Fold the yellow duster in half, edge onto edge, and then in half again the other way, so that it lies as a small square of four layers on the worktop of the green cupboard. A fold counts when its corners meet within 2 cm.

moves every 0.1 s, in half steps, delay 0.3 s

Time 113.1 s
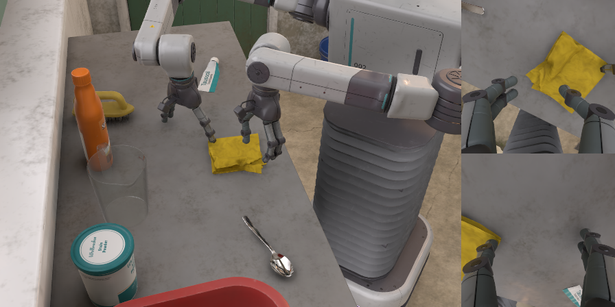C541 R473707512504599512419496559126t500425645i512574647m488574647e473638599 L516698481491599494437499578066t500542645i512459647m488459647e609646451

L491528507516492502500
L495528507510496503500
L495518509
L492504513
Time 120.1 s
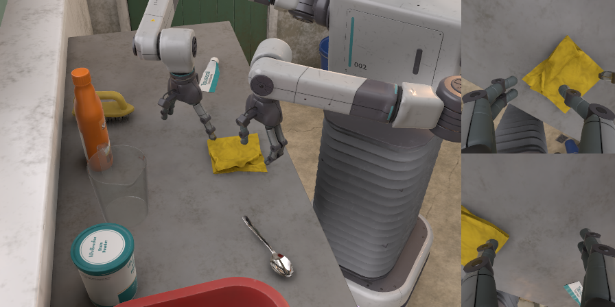C541 R474704512503599510419496559126t500425646i512574647m488574647e474636600 L515698481490599503426491567066t500542645i512459647m488459647e609649450

Rt500499500 L493516509
L491504511
L489498511
L489498511
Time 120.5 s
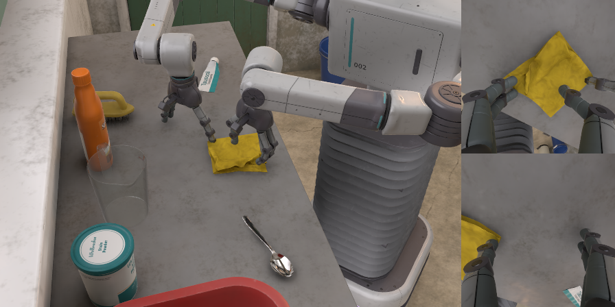C541 R473707512503599511419496559126t500425646i512574647m488574647e474636600 L511704485489599509423486562066t500542645i512459647m488459647e607653452

Rt500501500 L489498511
L490498513
L490500513
L491502511
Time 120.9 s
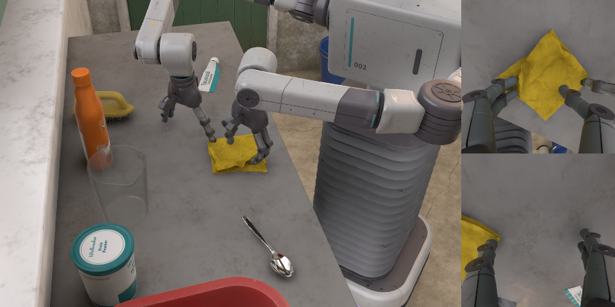C541 R473707513503599511419496559126t500424646i512574647m488574647e474636600 L508704487489599509423486562066t500542645i512459647m488459647e604653454

L495504507
L500504502
hold
hold
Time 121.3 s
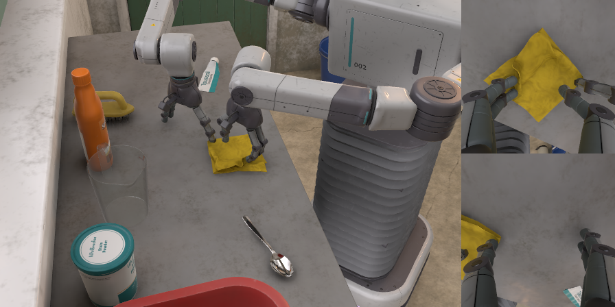C541 R473707513503599511419496559126t500425646i512574647m488574647e474636600 L505705490489599509423486562066t500542645i512459647m488459647e601653457

hold
L502490502
L502482500
L504474498
